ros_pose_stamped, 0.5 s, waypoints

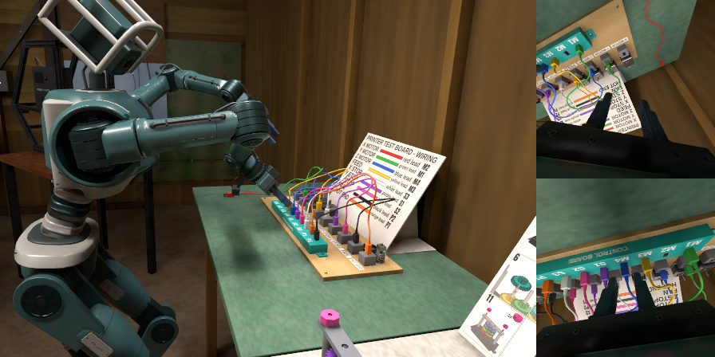R 536 32 84, 71 0 -70, 0 100 0, 26. L 548 232 247, 69 1 -73, 44 79 42, 44. Base. Camera 169 -1109 467, 25 93 -25, 97 -25 3
right_pose: {position: {x: 0.5364, y: 0.0325, z: 0.0842}, orientation: {x: 0.000, y: 0.923, z: 0.000, w: 0.386}}
right_gripper: {position: 0.0260}
left_pose: {position: {x: 0.5476, y: 0.2320, z: 0.2473}, orientation: {x: 0.298, y: 0.880, z: 0.121, w: 0.349}}
left_gripper: {position: 0.0440}
base: {forward: 0.0000, left: 0.0000, turn_left: 0.000}

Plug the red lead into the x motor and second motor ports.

right_pose: {position: {x: 0.4482, y: 0.0634, z: 0.1228}, orientation: {x: -0.014, y: 0.983, z: -0.009, w: 0.183}}
right_gripper: {position: 0.0452}
left_pose: {position: {x: 0.6031, y: 0.2143, z: 0.2758}, orientation: {x: 0.612, y: 0.703, z: 0.253, w: 0.260}}
